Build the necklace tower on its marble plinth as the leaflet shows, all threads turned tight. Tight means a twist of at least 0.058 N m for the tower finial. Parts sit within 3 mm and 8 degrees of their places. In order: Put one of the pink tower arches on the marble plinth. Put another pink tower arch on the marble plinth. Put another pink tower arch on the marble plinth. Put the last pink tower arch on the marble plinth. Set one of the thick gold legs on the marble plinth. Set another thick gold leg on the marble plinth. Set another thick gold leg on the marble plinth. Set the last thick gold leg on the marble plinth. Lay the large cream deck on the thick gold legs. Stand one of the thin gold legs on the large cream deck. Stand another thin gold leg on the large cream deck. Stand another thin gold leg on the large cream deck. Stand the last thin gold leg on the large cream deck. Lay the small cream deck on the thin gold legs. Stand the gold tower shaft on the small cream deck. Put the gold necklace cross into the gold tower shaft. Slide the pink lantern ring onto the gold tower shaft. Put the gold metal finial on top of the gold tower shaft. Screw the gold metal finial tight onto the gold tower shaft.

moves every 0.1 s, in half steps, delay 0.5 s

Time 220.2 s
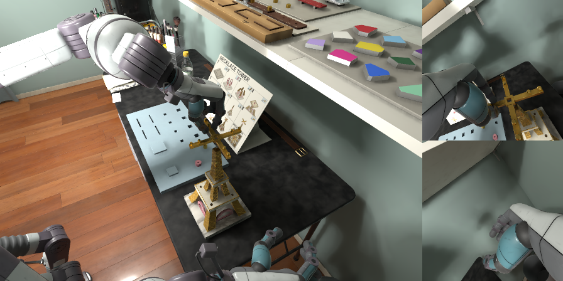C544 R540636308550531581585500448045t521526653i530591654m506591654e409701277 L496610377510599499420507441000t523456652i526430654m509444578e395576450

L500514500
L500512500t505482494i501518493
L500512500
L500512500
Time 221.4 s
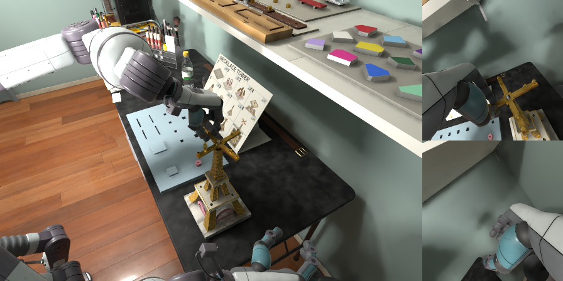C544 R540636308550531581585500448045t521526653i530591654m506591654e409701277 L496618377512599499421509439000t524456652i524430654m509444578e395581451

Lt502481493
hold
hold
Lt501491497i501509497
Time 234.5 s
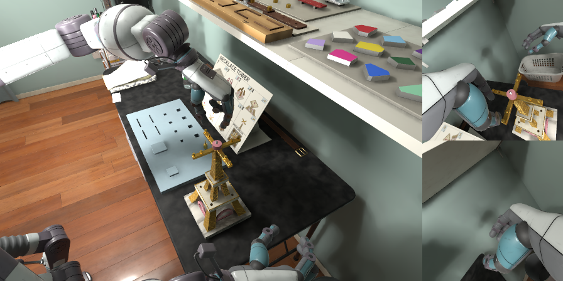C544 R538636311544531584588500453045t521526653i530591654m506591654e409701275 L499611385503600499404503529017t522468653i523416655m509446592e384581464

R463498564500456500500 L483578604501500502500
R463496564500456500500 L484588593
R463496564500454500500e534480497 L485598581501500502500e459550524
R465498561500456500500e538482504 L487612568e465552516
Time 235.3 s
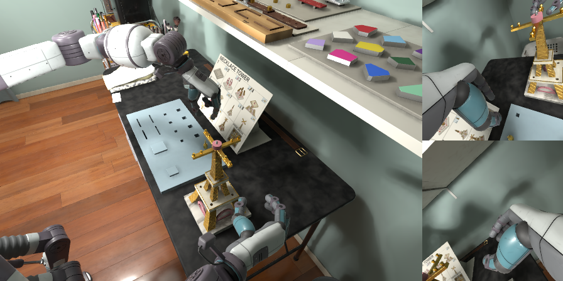C544 R522635335492532594600500508045t521526653i530591654m506591654e416694264 L491642431501600499404502530018t521469653i523415655m509446592e360603485

R480500534500476500500 L499576504
R485498523500484500500 L501544502
R492498510 L500518500
hold
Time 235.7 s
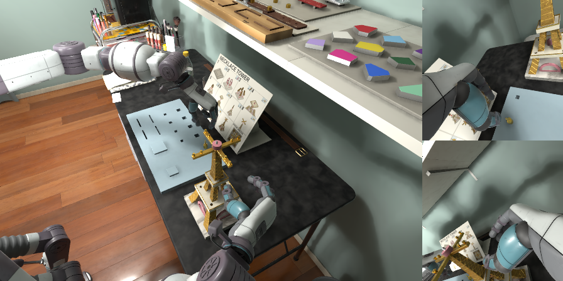C544 R514634347467532589594500535045t521526653i530591654m506591654e424690266 L489666440501600499404501530018t521469653i523415655m509446592e356614485

R500500500
hold
L500500500
hold
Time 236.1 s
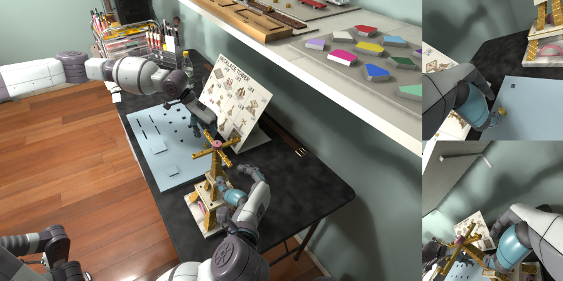C544 R510634352455532583588500548045t521526653i530591654m506591654e427689267 L489680441501600499404501529018t521469653i523415655m509446592e355620484

R497502505
R493504512
R487510522
R485512529501498502500
R480516534 L500506500
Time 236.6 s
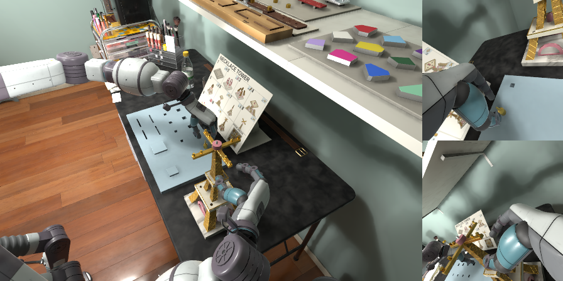C544 R510634353454532583587500549045t521526653i530591654m506591654e427689267 L489680441501600499404501529018t521469653i523415655m509446592e355620484

R479516537 L502518499
R479518539 L502534499
R481514536 L502544499
R482514534501500502500e487512520 L500546500t500497500i500504500e502516493
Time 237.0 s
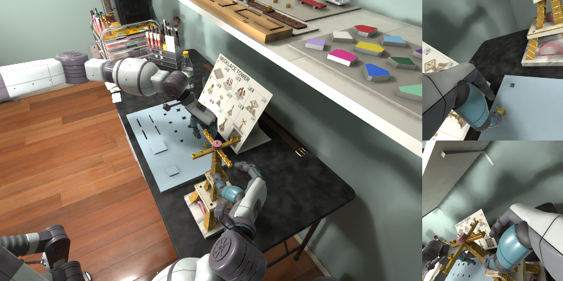C544 R507635357453532583587500549045t521526653i530591654m506591654e426690269 L489680441501600499404501529018t521469653i523415655m509446592e355620484

R485510527e488510518 L500540500i500504499
R488506518e493506512 L500524500t500494499i500508498m500500497
L499514498t500498500i500501500m500500501
Lt500499500i500501500m500500501
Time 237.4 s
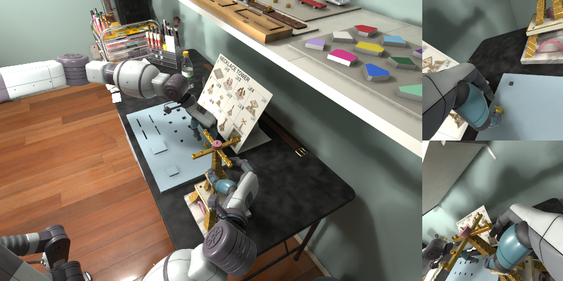C544 R503639364453531582587501549045t521526653i530591654m506591654e423693271 L489685441501600499404501529018t521469653i523415655m509446592e355623483

R500500500 Lt500501501i500497501
Lt500498500i500502500
Lt500496500i500503500
Lt500495500i500504500
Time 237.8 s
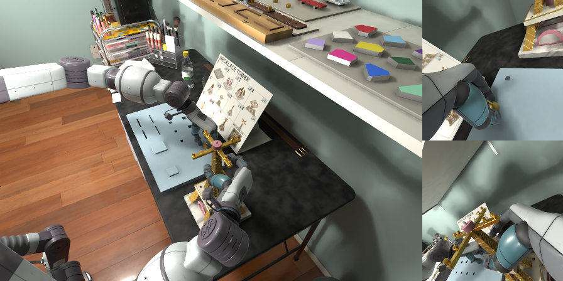C544 R501640368453531583587501549045t521526653i530591654m506591654e421694274 L489691441501600499404501529011t522464653i523421654m509446591e355625483

Lt500496500i501504500
Lt500496500i501504500
Lt500499500i500501500
Lt500496499i500503499m500500499
Lt501493498i501507498m500500496
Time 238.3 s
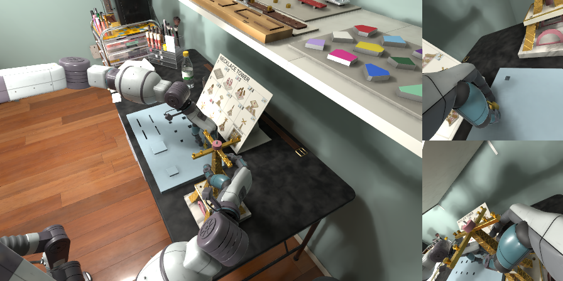C544 R501640368453531583587501549045t521526653i530591654m506591654e421694274 L489691441501600499404501529008t522462653i523422655m509446593e356625483

Lt500491497i501509497
Lm500500496
Lt500491498i501509498m500500496
Lt501491498m500500496
Lm500500496
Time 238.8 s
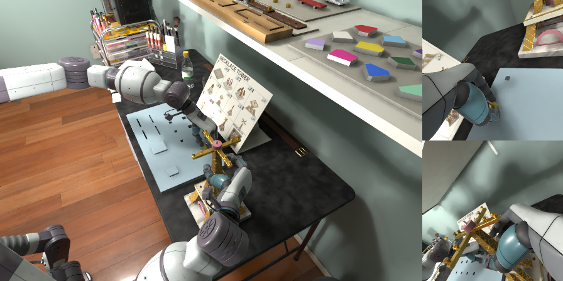C544 R501640368453531583587501549045t521526653i530591654m506591654e421694274 L489691441501600499404501529004t522460653i524424655m509445591e356625483

Lm500500496
hold
L500496500m500500496
L502482499
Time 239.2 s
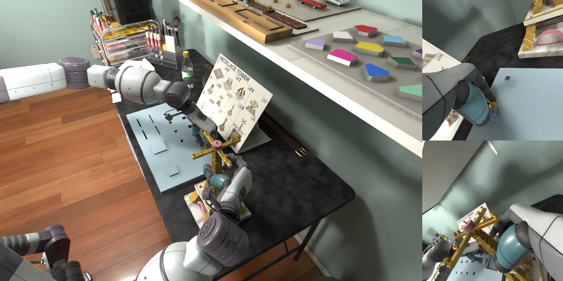C544 R501640368453531583587501549045t521526653i530591654m506591654e421694274 L489691441501600499404501529004t521459653i524425655m509445586e356625483

L505460497500498500500
L516432481500494500500m500499499
L529412463502490501500
L545402444502486501500e552448480
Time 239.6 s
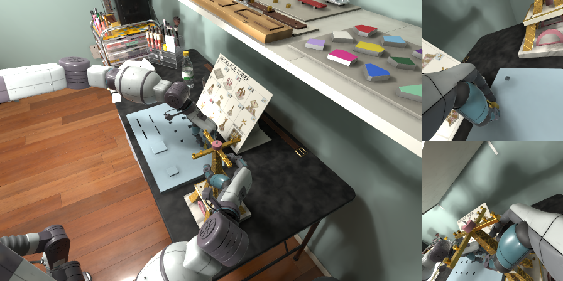C544 R501640368453531583587501549045t521526653i530591654m506591654e421694274 L489691441501600499404501529004t522459653i524425655m509445581e355625483

L553402436500484500500e563442473
L557406429500482500500e569444463
L557408429500482500500e571446456
R500500500 L554406423500482500500e570446452
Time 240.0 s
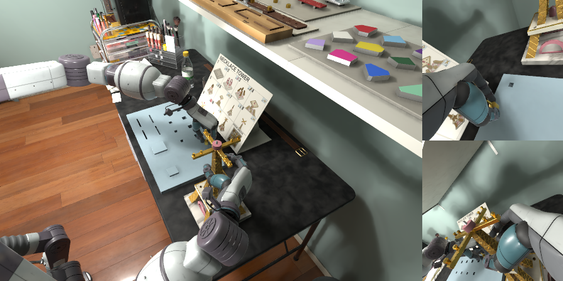C544 R501640368453531583587501549045t521526653i530591654m506591654e421694274 L492679438501600499403501526004t522459653i524425655m509444579e359620482

L547406421500480500500e566442451
L535406416502480499500e559442451
L527404414502480499500e553438450
L511404412500480500500e544440455
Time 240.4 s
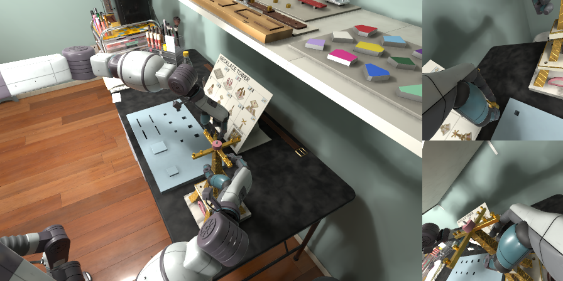C544 R501640368453531583587501549045t521526653i530591654m506591654e421694274 L503660424500600499401500514004t522459653i524425655m509444579e372609475

L501404413500480500500e540438456
L489406412500482500500e536438457
L482406410502482499500e532436456
L473408408502480499500e527432455
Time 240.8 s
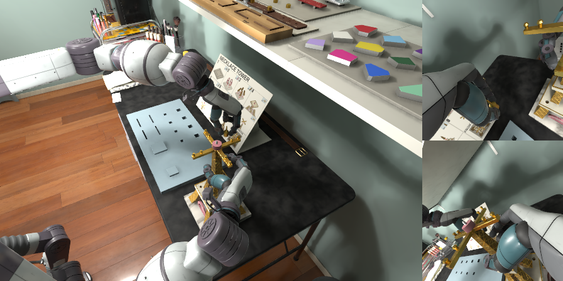C544 R501640368453531583587501549045t521526653i530591654m506591654e421694274 L511641407500600499400500500004t522459653i524425655m509444579e384597465

L467414409500480500500e527434453
Re498502501 L468428413501482502500e520424453
L473446424501484502500e510402454
L481474445500490500500e499408467
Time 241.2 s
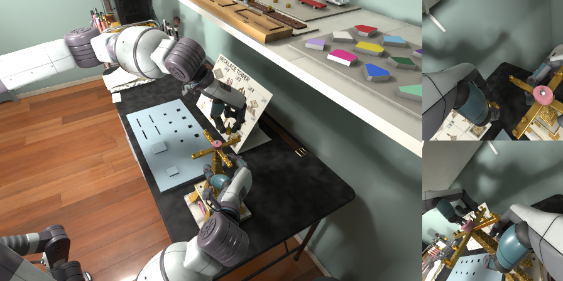C544 R501640368453531583587501549045t521526653i530591654m506591654e421694274 L509622390500600499401500487004t522459653i524425655m509444579e391585457

L487502468500494500500e499452482
L493514489e499490496
L499508498
hold
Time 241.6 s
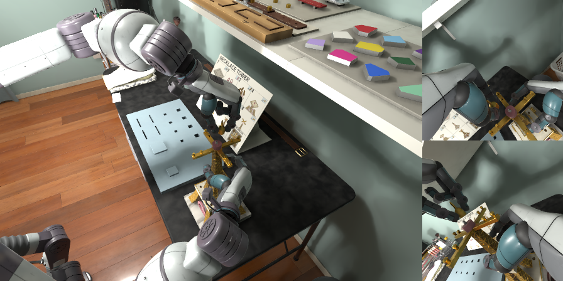C544 R501640368453531583587501549045t521526653i530591654m506591654e421695274 L503609374500600499403500476004t522459653i524425655m509444579e395575450

hold
hold
hold
Rt500502500i500499500m500498500
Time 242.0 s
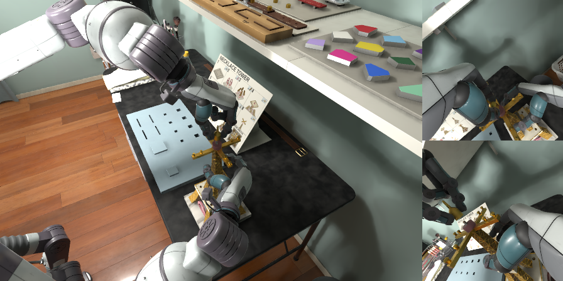C544 R501640368453531583587501549045t521526653i530591654m506591654e421694274 L501608368500600500404500472004t522459653i524425655m509444579e395563445

Rt500505500i500496500m500495500
Ri500496500
Rt500504500i500496500m500495500
Rt500504500i500496500m500495500
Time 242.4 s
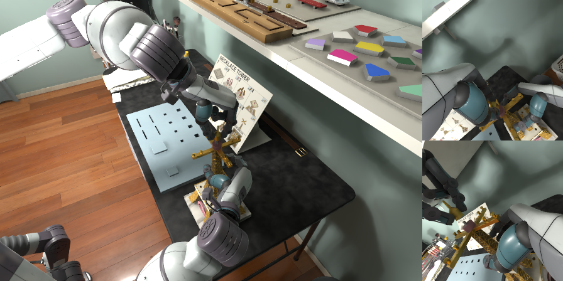C544 R501640368453531583587501549045t521526653i530591654m506591654e421695274 L501608368500600500404500472004t522459653i524425655m509444579e395563445

Rt500504500i500496500m500495500
Rt500504500i500496500m500495500
Rt500504500i500496500m500495500
Rt500504500i500496500m500495500
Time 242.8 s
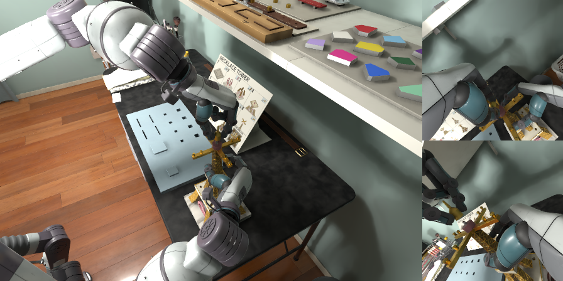C544 R501640368453531583587501549035t522531653i530587654m506586654e421695274 L501608368500600500404500472004t522459653i524425655m509444579e395563445

Rt500504500i500495500m500495500
Rt500499500i500495500m500499500
Ri500495500
Ri500495500m500501499
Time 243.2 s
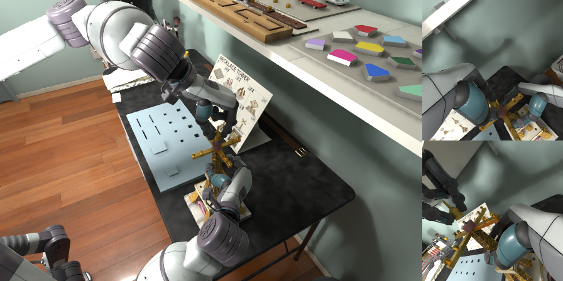C544 R501640368453531583587501549025t522535653i530582654m506579654e421695274 L501608368500600500404500472004t522459653i524425655m509444579e395563445

Rt500503500i500499500m500499500
Rt500513497i500495498m500496499
Rt502522494i500489496m500493498
Rt502527491i500484494m500491496
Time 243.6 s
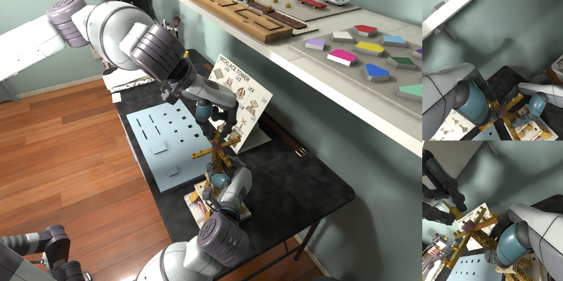C544 R501640368453531583587501549021t522536654i530576655m506577655e421695274 L501608368500600500404500472004t522459653i524425655m509444579e395563445

Rt502525491
R500502500t502525492i499483494m501490496
hold
hold
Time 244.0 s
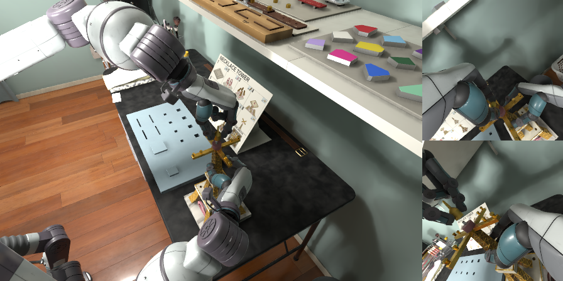C544 R501640368453531583587501549018t522537653i530575655m506577655e421695274 L501608368500600500404500472004t522459653i524425655m509444579e395563445

hold
L501502502
L499508502
L499512502499500498500
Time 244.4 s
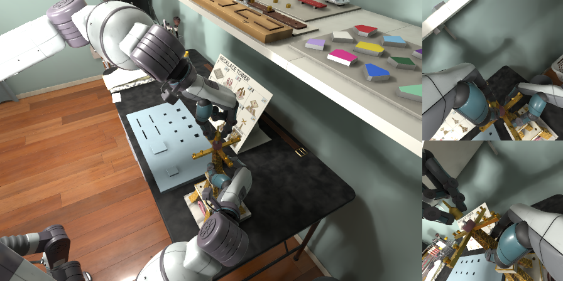C544 R501640368453531583587501549016t522538653i530574654m506576654e421695274 L501608368500600500404500472004t522459653i524425655m509444579e395563445

L499512502
L499512502499500498500
L500512500
L499512498
R500500500 L500500500
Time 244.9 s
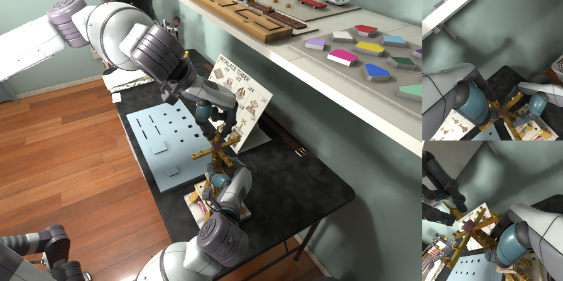C544 R501640368453531583587501549016t522538653i530574654m506576654e421695274 L501610368500600499404500472004t522459653i524425655m509444579e395564446

hold
L502500499t502492498i501509497
hold
hold
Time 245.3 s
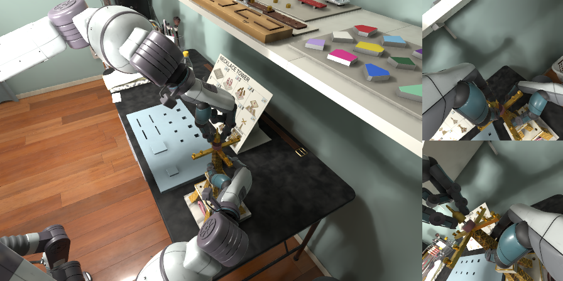C544 R501640368453531583587501549016t522538653i530574654m506576654e421695274 L501611369502600499404501472004t521459653i524425655m509444579e395565447

hold
L500496500
L500492500
L500492500
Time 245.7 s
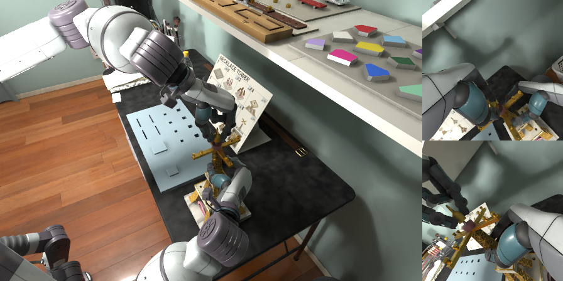C544 R501640368453531583587501549016t522538653i530574654m506576654e421695274 L501611369501600499404501472004t522459653i524425655m509444579e395565446

hold
hold
hold
L499502498
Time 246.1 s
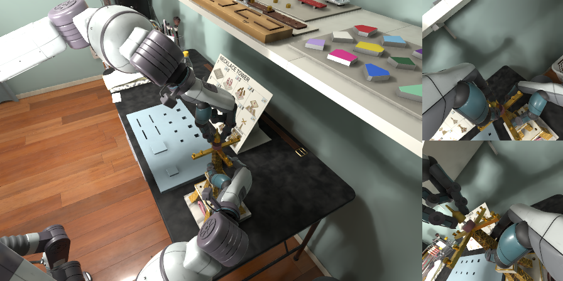C544 R501640368453531583587501549016t522538653i530574654m506576654e421695274 L501610369501600499404501472004t523459653i524425655m509444579e395565446

hold
L499506498
L500510500
L500512500
L501512502
hold
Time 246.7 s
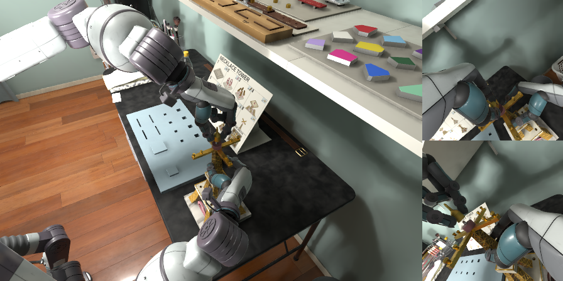C544 R501640368453531583587501549016t522538653i530574654m506576654e421695274 L501610368501600499404501472004t523459653i524425655m509444579e395564446

hold
L500500500
hold
hold
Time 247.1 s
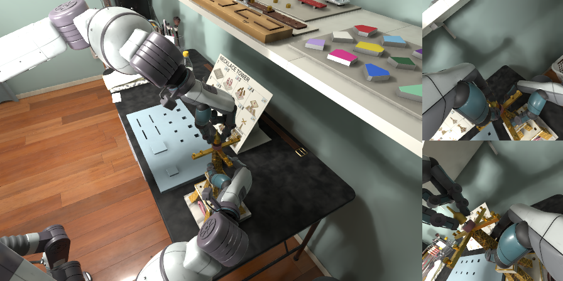C544 R501640368453531583587501549016t522538653i530574654m506576654e421695274 L501612368501600499404501472004t523459653i524425655m509444579e395565446

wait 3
Lt501493498i501507498m500500501
Lt500502500i500498500m500500502
Lt500505500i500495500m500500503
Lm500500504
hold
Lm500500503
hold
Lt500496500i500504500
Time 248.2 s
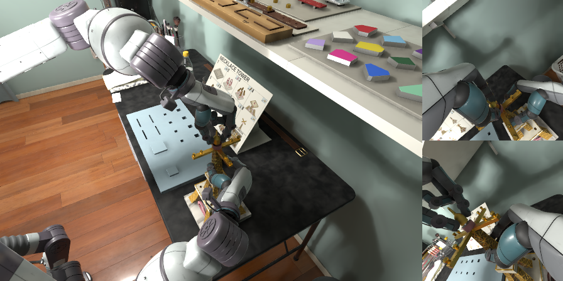C544 R501640368453531583587501549016t522538653i529574654m506576654e421695274 L501612368501600499404501472008t523462653i524423655m509444581e395566447

Lt501491499i501510499m500500501
Lt501486497i501514497m500500501
Lt498488497i502512497m500500501
Lt498488497m500500501
Lt497488497i503511496
